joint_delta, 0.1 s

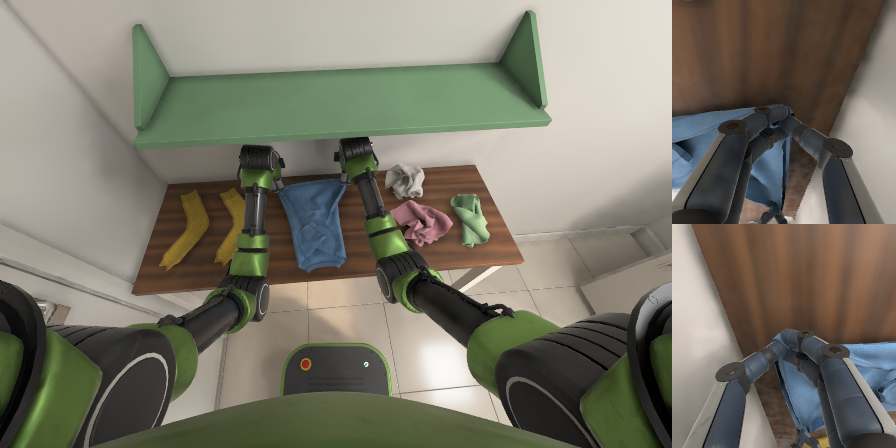R joints -18 31 80 -8 -68 -164, 703 -30 853, 7 7 -99, -100 -5 -8, 0, tips 0 -4 145, 12 5 148, -12 3 147. L joints -2 22 95 -3 -72 -169, 673 195 852, 10 -7 -99, 99 12 9, 0, tips 0 5 145, 12 -5 147, -12 1 145. Torso joints 540. Base. Camera 103 1 1531, 52 0 -85, 0 -100 0

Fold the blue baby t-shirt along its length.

R503500498501506497500t500523486i500479489m500481490 L504501497503502496501t500476485i500521488m500515491
